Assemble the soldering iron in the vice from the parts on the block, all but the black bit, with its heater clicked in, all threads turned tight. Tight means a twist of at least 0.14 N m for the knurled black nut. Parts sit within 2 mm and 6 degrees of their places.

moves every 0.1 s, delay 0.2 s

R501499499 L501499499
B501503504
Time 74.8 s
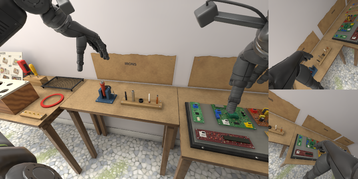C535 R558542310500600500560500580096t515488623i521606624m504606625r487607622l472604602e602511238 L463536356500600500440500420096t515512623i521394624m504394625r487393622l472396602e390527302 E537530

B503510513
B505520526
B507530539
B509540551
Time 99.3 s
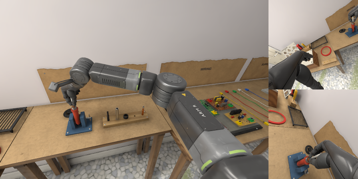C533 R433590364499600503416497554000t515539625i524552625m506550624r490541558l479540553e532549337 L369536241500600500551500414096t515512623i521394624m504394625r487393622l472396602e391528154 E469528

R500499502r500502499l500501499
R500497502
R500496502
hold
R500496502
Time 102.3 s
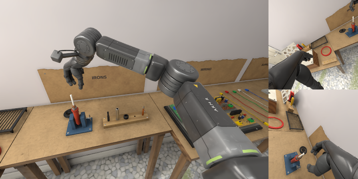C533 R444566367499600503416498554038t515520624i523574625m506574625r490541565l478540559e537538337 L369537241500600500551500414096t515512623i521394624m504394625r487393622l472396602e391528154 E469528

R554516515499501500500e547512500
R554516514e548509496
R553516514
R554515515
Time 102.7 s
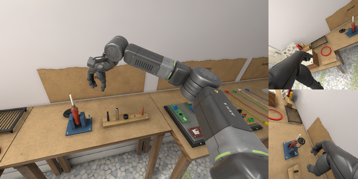C533 R465573373499600502416498554038t515520624i523574625m506574625r490540566l479539560e557543338 L369537241500600500551500414096t515512623i521394624m504394625r487393622l472396602e391528153 E469528

R554516515
R554515515
R554517515499500499500
R552519515
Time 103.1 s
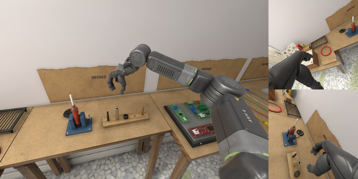C533 R487579379499600502416498554038t515520624i523574625m506574625r490540566l479539560e575548334 L369537241500600500551500414096t515512623i521394624m504394625r487393622l472396602e391528153 E469528

R550523514
R548528513e530507483
R541534511
R533536510
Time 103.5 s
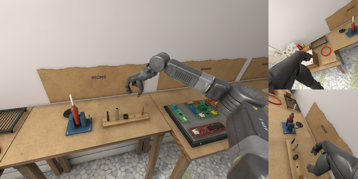C533 R508588385499600501416499554038t515520624i523574625m506574625r490540566l479539560e589553328 L369536241500600500551500414096t515512623i521394624m504394625r487393622l472396602e391528153 E469528

R521531506
R512522504
R504510501
R501503500
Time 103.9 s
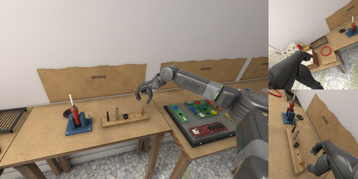C533 R519601388499600501416499554038t515520624i523574625m506574625r490540566l479539560e597556323 L369536241500600500551500414096t515512623i521394624m504394625r487393622l472396602e391528153 E469528

hold
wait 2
R500504500499500500500t500502500i500498500m500497500
R500510499t500504500i500496500m500495500
R500520499m500495500
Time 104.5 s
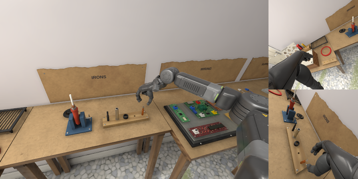C533 R520603389499600501416499554038t515520624i523574625m506574625r490540566l479539560e597557323 L369536241500600500551500414096t515512623i521394624m504394625r487393622l472396602e391528153 E469528

R500528499t499503500i500496500m500495500
R500534499500500499500t499503500i500496500m500495500
R500533499t500503500i500496500m500495500
R500525499t500503500i500496500m500495500
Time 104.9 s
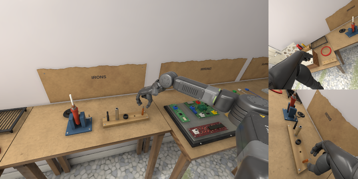C533 R520611389499600500416500554030t515524624i523570625m506568625r490540566l479539560e597559323 L369536241500600500551500414096t515512623i521394624m504394625r487393622l472396602e391528153 E469528

R501515500t500503500i500496500m500495500
R500506500t500503500i500496500m500495500
Rt500504500i500496500m500494500
Rt500504500i500496500m500494500
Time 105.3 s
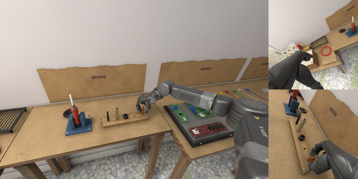C533 R520621388500600500416500554022t515527624i523565625m506563626r490540566l479539560e596562323 L369536241500600500551500414096t515512623i521394624m504394625r487393622l472396602e391528153 E469528

Rt500504500i500496500m500494499
Rt500504500i500496500m500494499
Rt500504500i500496500m500499500
Rt500504500i500495500
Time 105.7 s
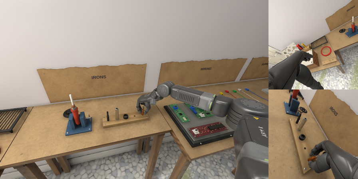C533 R520622388500600500416500554012t515531624i523560625m506556626r490540566l479539560e596562323 L369536241500600500551500414096t515512623i521394624m504394625r487393622l472396602e391528153 E469528

Rt500499500i500495500
R500493500t500501500i500498500m500499499
R500485500t500505498i500499499m500496498r500500499l500501499
R500474500t501508498r500500497l500500497e502488500
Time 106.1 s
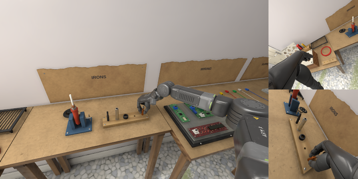C533 R520622388500600500416500554006t515534625i524556626m506555626r490540566l479539560e596562323 L369536241500600500551500414096t515512623i521394624m504394625r487393622l472396602e391528153 E469528

R501465500i499499499m500497499e503487499
R500454500t500505499i499497499r500500497l500500497e502487500
R499449499r500500497e500488501
R496445499l501501498e497486503
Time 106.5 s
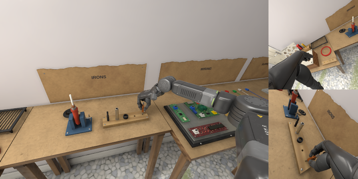C533 R520615388500600500416500554004t515535624i524556625m506553625r490540564l479539558e597559323 L369536241500600500551500414096t515512623i521394624m504394625r487393622l472396602e391528153 E469528

R493444498t500505499r500501498
R487446496t501506499l500501498
R481450495t501507498i499496499m500497499r500501498
R472454492l500501498
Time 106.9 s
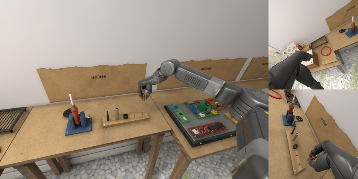C533 R519594388500600500416500554004t515535624i524556625m506553625r490540561l479540555e596553324 L369536241500600500551500414096t515512623i521394624m504394625r487393622l472396602e391527153 E469528

R466459490r499501498
R459466488
R455474488e469484513
R451481486
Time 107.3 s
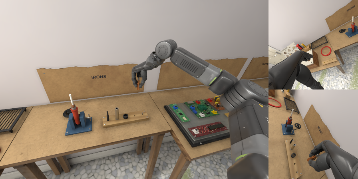C533 R508572385500600500416500554004t516535624i524556626m507553625r490541559l479541553e588548329 L369536241500600500551500414096t515512623i521394624m504394625r487393622l472396602e391527153 E469528

R450487486
R448493485
R448496485
R448498485e462490506
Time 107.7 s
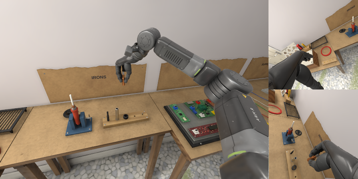C533 R489564380501600500416501554004t516535624i524556626m507553625r490542558l478541553e575543334 L369537241500600500551500414096t515512623i521394624m504394625r487393622l472396602e391528153 E469528

R448499485
R448498485
R449500484
R449500485
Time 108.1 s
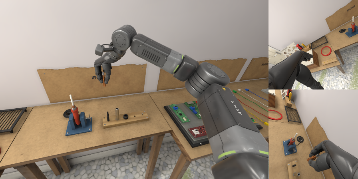C533 R467564374501600500416500554004t516535624i524556626m507553625r490542558l478541553e558539337 L369537241500600500551500414096t515512623i521394624m504394625r487393622l472396602e391528153 E469528

R450500485
R452504486e457495493
R458508487
R473511492
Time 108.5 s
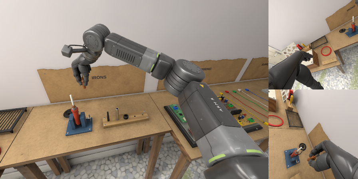C533 R446564367501600500416501554004t516535624i524556626m507553625r490542558l478541553e539538337 L369537241500600500551500414096t515512623i521394624m504394625r487393622l472396602e391528153 E469528

R488511496
R498508499
R501502499500500501500
hold
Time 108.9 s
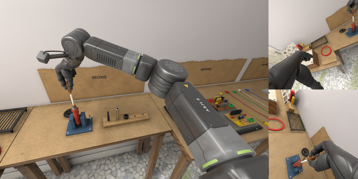C533 R433568364501600500416501554004t516535624i524556626m507553625r490542558l478541553e529538335 L369537241500600500551500414096t515512623i521394624m504394625r487393622l472396602e392528154 E469528

hold
hold
hold
R502499500
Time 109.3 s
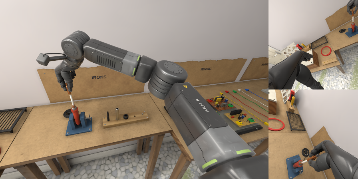C533 R433569363500600500416500554004t516535624i524556626m507553625r490542558l478541553e528539334 L369537241500600500551500414096t515512623i521394624m504394625r487393622l472396602e391528153 E469528

hold
R502499500
R503499500
hold
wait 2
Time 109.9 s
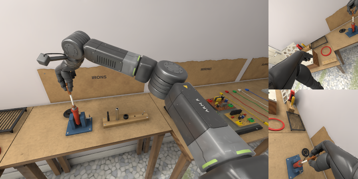C533 R433569364500600500416500554004t516535624i524556626m507553625r490542558l478541553e529539335 L369537241500600500551500414096t515512623i521394624m504394625r487393622l472396602e391528153 E469528

hold
R502499500502500502500
R503500499504500504500
R503501499503500504500
R502501499
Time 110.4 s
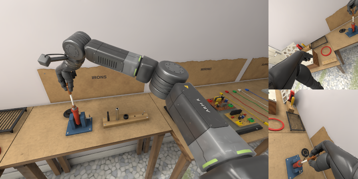C533 R433569364499600501416499554004t516535624i524556626m507553625r490542558l478541553e530539335 L369537241500600500551500414096t515512623i521394624m504394625r487393622l472396602e391528153 E469528

R501502500
R501504499
R501505499
R502505500
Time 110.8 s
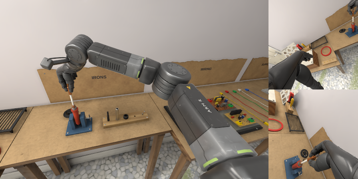C533 R433570364496600504416495554004t516535624i524556626m507553625r490542558l478541553e532540336 L369537241500600500551500414096t515512623i521394624m504394625r487393622l472396602e391528153 E469528

R502505500
R502505500
R501505499
R501505500
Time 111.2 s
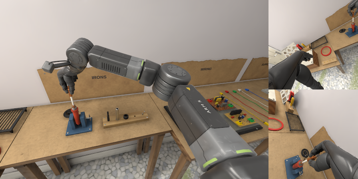C533 R433573364496600503416495554004t516535624i524556626m507553625r490542558l478541553e532542336 L369537241500600500551500414096t515512623i521394624m504394625r487393622l472396602e391528153 E469528

R501505500
R502505500
R502505499
R502505500
